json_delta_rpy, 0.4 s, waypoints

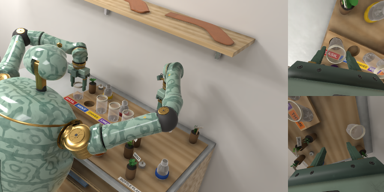R 572 -314 182, 0 0 -100, 98 -18 0, 66. L 489 183 113, 0 0 -100, 18 -98 0, 63. Base. Camera -441 -801 929, 73 44 -52, 59 -80 15

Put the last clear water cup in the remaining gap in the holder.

{"right": {"position": {"x": 5.8, "y": 0.5, "z": -1.7}}, "left": {"position": {"x": 0.4, "y": 0.1, "z": 4.8}, "grip": 0.60}}
